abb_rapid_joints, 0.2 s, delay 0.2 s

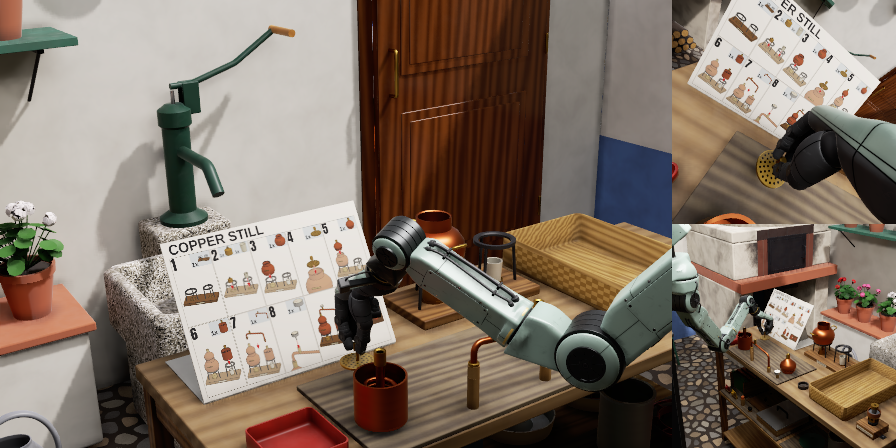R joints -81 32 85 -21 -86 32, 246 664 939, 0 0 -100, 71 70 0, 3, tips 20 44 148, 31 66 150, 8 68 150, -13 51 68. Torso joints 653. Base. Camera -1153 192 1706, 88 32 -34, 33 -94 -3
MoveAbsJ [-80.7,32.5,84.9,-20.6,-86.2,31.6], vmax, fine, tool0;
g_MoveTo 3.4;
Set_thumb [19.7,44.5,148.1];
Set_index [31.0,66.3,149.6];
Set_middle [7.9,67.6,149.5];
Set_ring [-13.5,51.3,67.7];
Set_torso [652.7];
Set_base [0.0,0.0,0.0];

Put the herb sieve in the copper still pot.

MoveAbsJ [-76.2,35.8,88.2,-18.1,-90.6,24.9], vmax, fine, tool0;
g_MoveTo 0.0;
Set_thumb [19.9,52.5,145.8];
Set_index [30.2,62.9,148.4];
Set_middle [7.6,61.9,146.9];
Set_ring [-13.5,50.8,67.8];
